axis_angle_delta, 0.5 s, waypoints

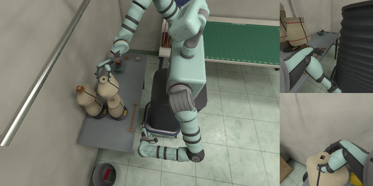R 427 159 532, -11 75 -65, 99 10 -5, 40, tips 12 12 104, 18 64 105, 4 66 105. L 143 296 128, -46 -49 -75, -73 68 0, 81, tips 12 24 95, 18 -102 96, 3 -102 98. Base. Camera 155 519 1134, 10 -45 -89, -99 -16 -2

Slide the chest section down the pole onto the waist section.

right position: 0.0 0.0 -9.0; rotation: 0.82 -0.57 0.08 1.0; gripper: 2.5; thumb: 0.3 2.8 -0.7; index: -0.1 -1.9 -0.4; middle: 0.0 -1.0 -0.2
left position: 0.0 0.0 0.0; thumb: -0.1 0.0 0.0; index: 0.0 0.0 -0.1; middle: 0.0 0.0 0.0
base: 0.0 0.1 0.0
